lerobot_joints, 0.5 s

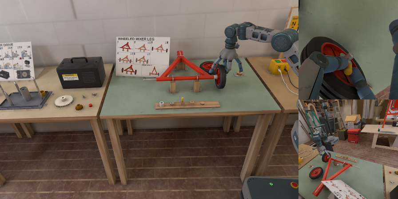R joints 85 -39 42 59 -1 79 -138, 421 -514 145, 0 0 -100, -7 100 0, 8, tips 0 -13 157, 97 0 156, 0 14 157, -98 0 156. Torso joints 565. Base. Camera 756 777 875, 11 -79 -60, -99 -9 -6
{"j1.pos": 84.8, "j2.pos": -39.2, "j3.pos": 42.3, "j4.pos": 58.8, "j5.pos": -1.3, "j6.pos": 78.8, "j7.pos": -138.2, "grip.pos": 5, "thumb_x.pos": 0.0, "thumb_y.pos": -13.2, "thumb_z.pos": 156.9, "index_x.pos": 97.0, "index_y.pos": 0.0, "index_z.pos": 155.8, "middle_x.pos": 0.0, "middle_y.pos": 13.8, "middle_z.pos": 156.7, "ring_x.pos": -97.5, "ring_y.pos": 0.0, "ring_z.pos": 156.0, "t1.pos": 565.1, "forward.pos": 0.0, "left.pos": 0.0, "turn_left.pos": 0.0}

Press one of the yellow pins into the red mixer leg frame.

{"j1.pos": 85.2, "j2.pos": -39.7, "j3.pos": 43.8, "j4.pos": 60.4, "j5.pos": -1.1, "j6.pos": 75.9, "j7.pos": -138.3, "grip.pos": 0, "thumb_x.pos": 0.0, "thumb_y.pos": 7.1, "thumb_z.pos": 144.2, "index_x.pos": 97.1, "index_y.pos": 0.0, "index_z.pos": 155.7, "middle_x.pos": 0.0, "middle_y.pos": -17.1, "middle_z.pos": 135.2, "ring_x.pos": -96.9, "ring_y.pos": 0.0, "ring_z.pos": 155.8, "t1.pos": 564.7, "forward.pos": 0.0, "left.pos": 0.0, "turn_left.pos": 0.0}
